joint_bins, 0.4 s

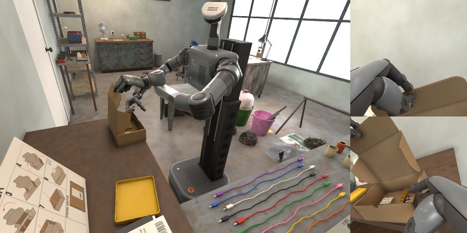R joints 3 66 -31 122 94 -18 30, 484 -121 68, -8 88 -47, 100 10 2, 72, tips 17 -13 122, 29 106 123, 6 43 75, -13 40 67. L joints 62 47 -77 121 -12 -88 113, 593 10 267, 72 -15 -68, -69 -27 -67, 0, tips 18 -41 122, 24 -54 126, 6 -44 67, -13 -41 59. Torso joints 652. Base. Camera 686 891 614, -38 -78 -49, -91 41 4

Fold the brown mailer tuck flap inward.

127 129 128 129 128 129 128 188 128 128 128 128 128 128 128 128 128 128 128 128 118 111 82 76 14 111 180 0 128 128 128 128 128 128 128 127 126 128 128 127 128 128 128 128
